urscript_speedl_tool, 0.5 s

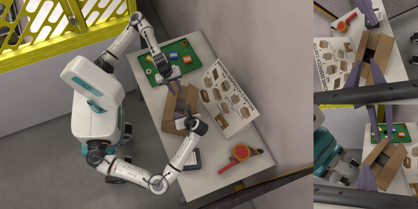R 87 1312 486, -33 79 52, 93 18 33, 0. L 98 1315 621, 37 91 -21, -92 32 -23, 30. Base. Camera 1664, -1 92 38, 100 1 0

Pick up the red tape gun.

speedl(in_tool([-0.001, 0.000, -0.001, 0.00, 0.00, 0.00]), a=5) # right
rq_move(255) # right
speedl(in_tool([0.002, 0.001, 0.001, 0.00, 0.00, 0.00]), a=5) # left
rq_move(195) # left
set_base([0.025, -0.004, -0.602])
